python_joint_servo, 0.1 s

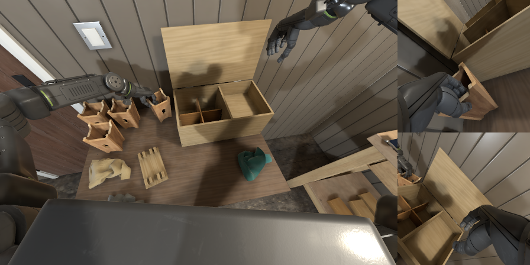R joints 114 56 -91 102 -89 72 -154, 543 -205 402, 0 0 -100, 92 40 0, 30, tips 13 18 104, 17 61 105, 4 61 105, -11 61 102, -23 63 92. L joints 87 55 -108 81 117 -34 -38, 590 268 122, 4 -4 -100, -68 73 -5, 4, tips 13 -31 104, 20 -47 105, 5 -48 105, -8 -33 50, -18 -33 45. Torso joints 756. Base. Head 3 57. Camera 124 4 612, 54 3 -84, 5 -100 0
right.servo_j([1.982, 0.971, -1.581, 1.785, -1.545, 1.249, -2.690])
right.gripper.move(0.030)
right.move_thumb(0.013, 0.018, 0.104)
right.move_index(0.017, 0.061, 0.105)
right.move_middle(0.004, 0.061, 0.105)
right.move_ring(-0.011, 0.061, 0.102)
right.move_little(-0.023, 0.063, 0.092)
left.servo_j([1.519, 0.968, -1.887, 1.420, 2.035, -0.590, -0.665])
left.gripper.move(0.004)
left.move_thumb(0.013, -0.031, 0.104)
left.move_index(0.020, -0.047, 0.105)
left.move_middle(0.005, -0.048, 0.105)
left.move_ring(-0.008, -0.033, 0.050)
left.move_little(-0.018, -0.033, 0.045)
torso.move(0.756)
base.move(0.000, 0.000, 0.000)
head.move(0.051, 1.002)

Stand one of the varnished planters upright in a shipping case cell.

right.move_little(-0.024, 0.063, 0.092)
left.servo_j([1.532, 0.975, -1.888, 1.431, 2.028, -0.597, -0.653])
left.gripper.move(0.000)
left.move_thumb(0.015, -0.047, 0.098)
left.move_index(0.018, -0.038, 0.101)
left.move_middle(0.005, -0.041, 0.101)
left.move_ring(-0.008, -0.034, 0.048)
left.move_little(-0.018, -0.034, 0.044)
